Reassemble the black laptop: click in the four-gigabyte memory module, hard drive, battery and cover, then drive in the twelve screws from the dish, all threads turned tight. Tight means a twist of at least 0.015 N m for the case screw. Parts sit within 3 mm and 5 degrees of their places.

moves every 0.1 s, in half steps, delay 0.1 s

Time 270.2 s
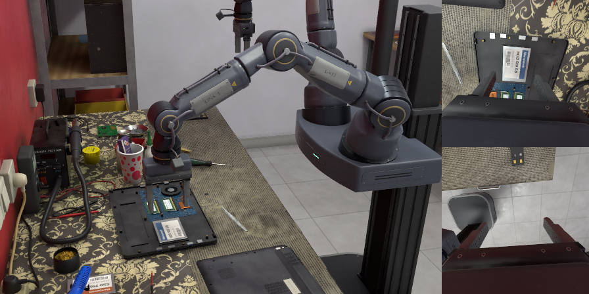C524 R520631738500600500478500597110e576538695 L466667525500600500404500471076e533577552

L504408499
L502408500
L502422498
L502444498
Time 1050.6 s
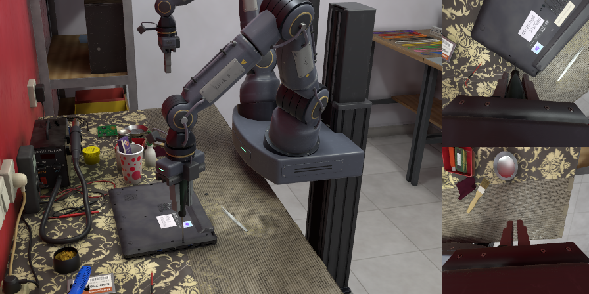C524 R452637704500600500477500597007e519538704 L476663511500600500583500555026e534554526

L506504499500612500500
L506504499500614500500
L506506499500612500500
L506506499500612500500
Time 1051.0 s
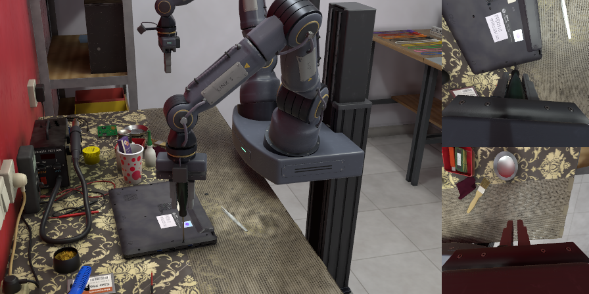C524 R452636704500600500477500597007e520538704 L477663511500600500597500476026e537556522

L506506499500614500500
L504506499500604500500
L504504499500566500500
hold
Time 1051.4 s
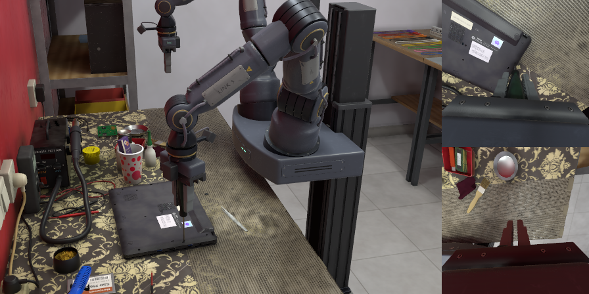C524 R452636704500600500477500597007e519538704 L477663511500600500562500421026e539558520

L504504499500506500500
hold
hold
L502498500
L502494500500492500500
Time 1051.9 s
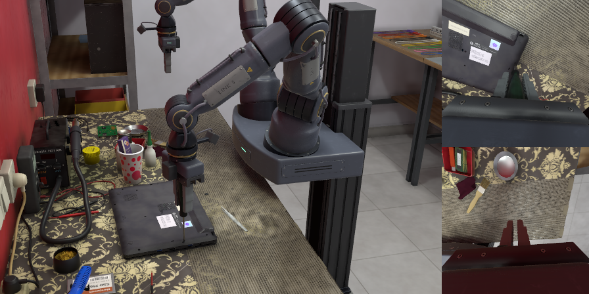C524 R452636704500600500477500597007e520538704 L477663510500600500557500418026e540558520

L500492500500454500500
L500494500500412500500
L500496502498392500500
L502498502498390500500
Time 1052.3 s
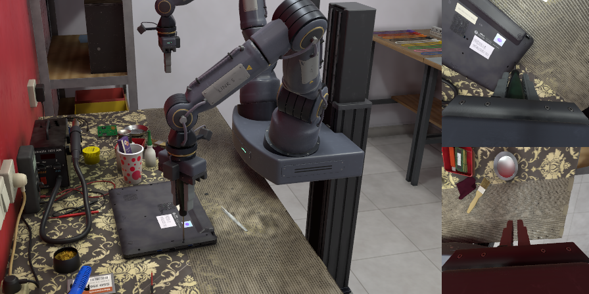C524 R452636704500600500477500597007e520538704 L477662510500600500587500450026e538556522

L502498502500390500500
L502498502500390500500e489494510
L500498500500386500500
L500500500500390500500
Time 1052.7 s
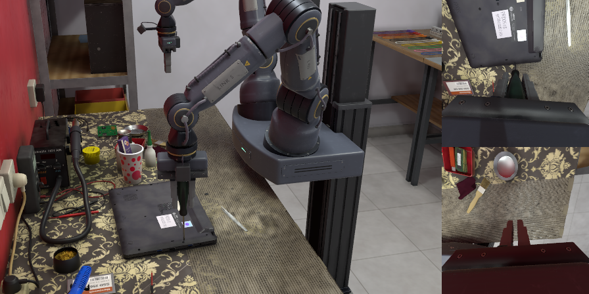C524 R452636704500600500477500597007e520538704 L477662510500600500596500530026e536554525

L500498500500388500500
L500498502500388500500
L502498502500390500500
L502498500500390500500
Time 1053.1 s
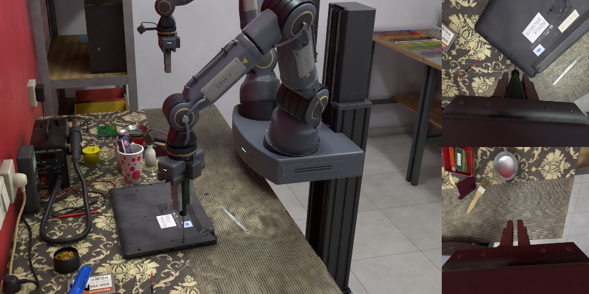C524 R452636704500600500477500597007e520538704 L476662510500600500542500591026e533552529

L502498500500388500500
L500498500500390500500
L500498500500388500500
L502498500500388500500
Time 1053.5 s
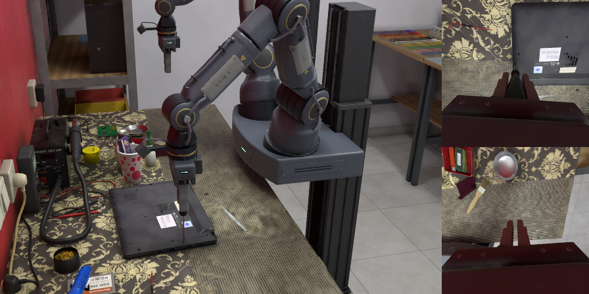C524 R452636704500600500477500597007e520538704 L476662510500600500461500592026e530550533

L502498500500390500500
L502498500500388500500
L502500500500388500500e488496512
L502500500500390500500
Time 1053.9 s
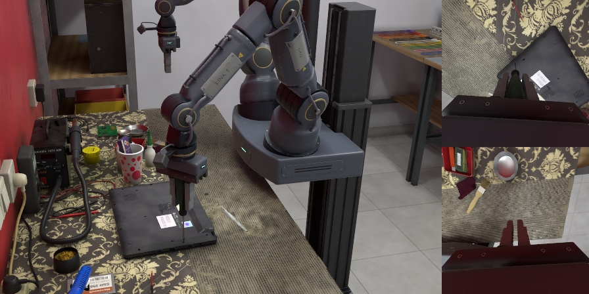C524 R452636704500600500477500597007e520538704 L476662510500600500405500533026e527549536

L502498502500390500500
L502498502500390500500
L502498502500390500500
L502498500500388500500
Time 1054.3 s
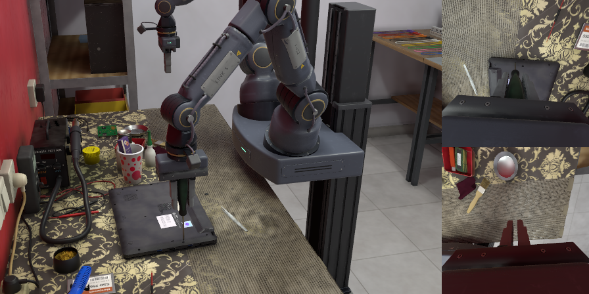C524 R452636704500600500477500597007e520538704 L477662510500600500412500453026e523548540

L502498500498386500500
L502498500498386498500
L504500501500388500500
L502500502500396500500e485500517
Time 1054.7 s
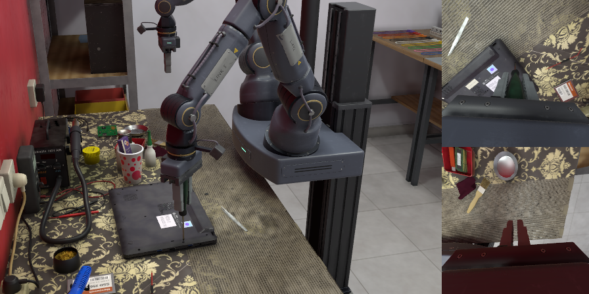C524 R452636704500600500477500597007e520538704 L477662510500600500477500403026e519547545

L502502502500436500500
L502506500500476500500
L502506500
L502504500500508500500
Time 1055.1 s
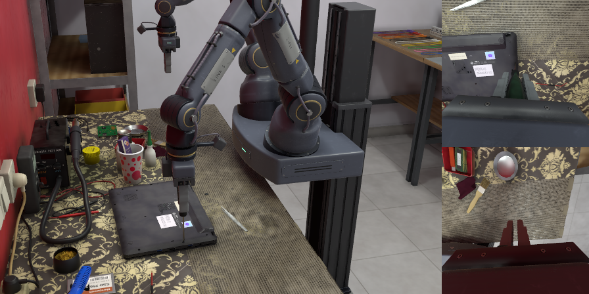C524 R452636704500600500477500597007e520538704 L477663510500600500516500401026e517548546

L502504500500546500500
L502504500500588500500
L502504500500608500500
L502504500500612500500
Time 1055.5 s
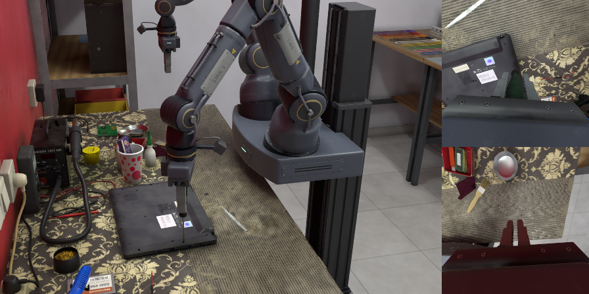C524 R452637704500600500477500597007e520538704 L477663510500600500473500404026e520548543

L502504500502614500500
L502504500502614500500
L502504502500612500500
L502504502500616500500
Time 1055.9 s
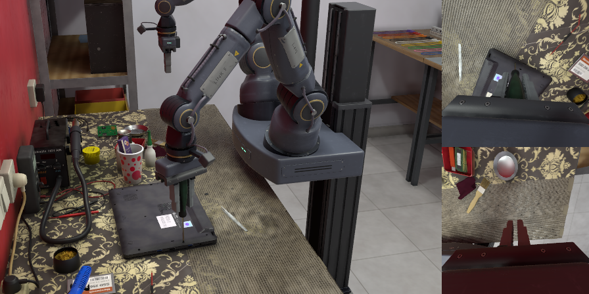C524 R452636704500600500477500597007e520538704 L476663510500600500411500455026e524549539

L502504502502614500500
L504504501502612500500
L504504501500612500500
L502504502500614500500
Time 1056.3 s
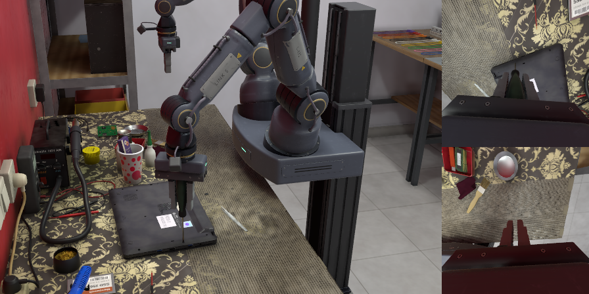C524 R452636704500600500477500597007e520538704 L476663510499600500407500536026e528550535

L502504502500612498500
L504504501500614498500
L504504501500616500500
L504504501500616500500e516514475
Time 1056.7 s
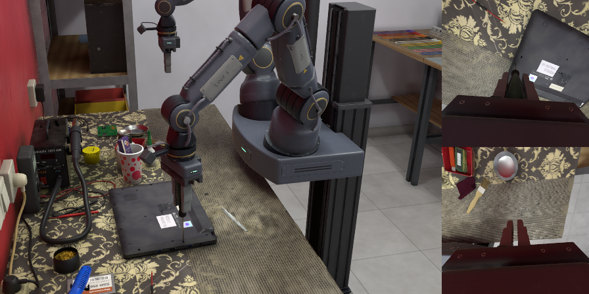C524 R452636704500600500477500597007e520538704 L476663510500600500463500593026e530551531

L504504501500614498500
L504504499500616498500
L504504499500614498500
L504504499500612500500
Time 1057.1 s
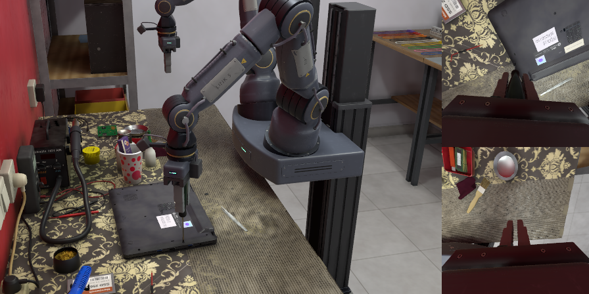C524 R452636704500600500477500597007e520538704 L476663511500600500545500589026e534553527

L504504499500612500500
L504504499500612500500
L504504499500614500500
L504504499500614500500
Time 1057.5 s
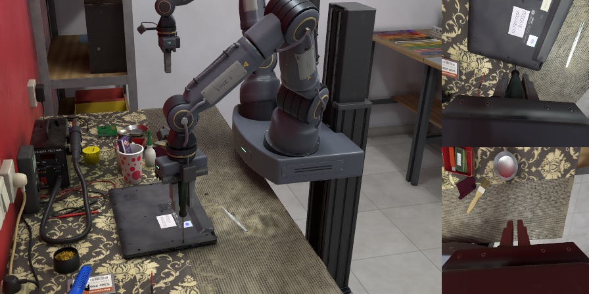C524 R452636704500600500477500597007e520538704 L476663510500600500596500528026e536555524

L504504499500616500500
L504504499500614500500
L504504499500616500500e514520477
L504504499500606500500
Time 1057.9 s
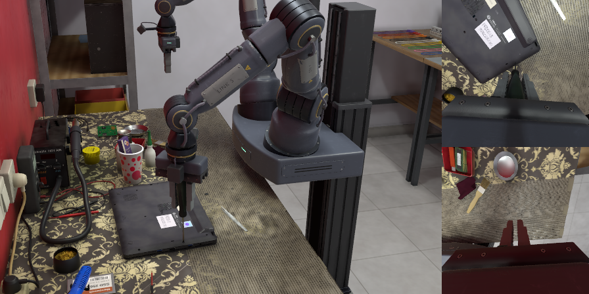C524 R452636704500600500477500597007e520538704 L477663510500600500585500447026e539558520

L504504499500566500500
hold
hold
hold
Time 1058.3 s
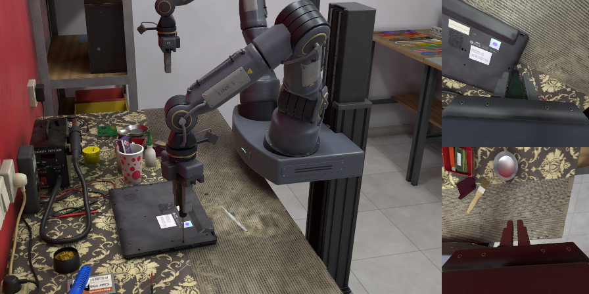C524 R452636704500600500477500597007e520538704 L477663510500600500558500418026e540559518

L504498499
L504494499500494500500
L502492502500456500500
L500494502500414500500
L500496502500394500500
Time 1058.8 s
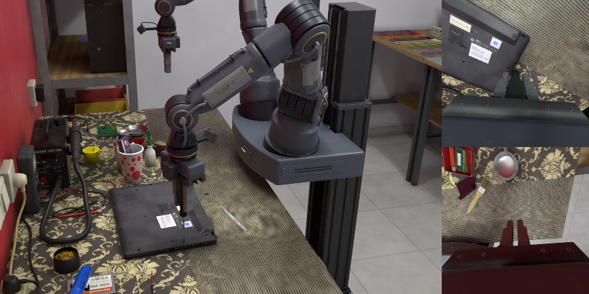C524 R452636704500600500477500597007e520538704 L477662510500600500574500433026e540558520

L500498502498388500500
L502498502498388500500
L500498502500388500500
L500498500500388500500
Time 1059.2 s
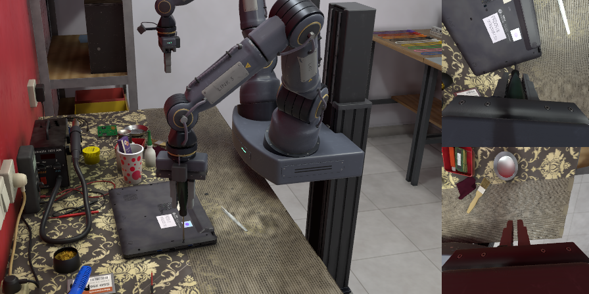C524 R452636704500600500477500597007e520538704 L477662510500600500600500510026e537555524

L500498500500388500500
L502498502500388500500
L502498502500388500500e489494510
L502498500500390500500
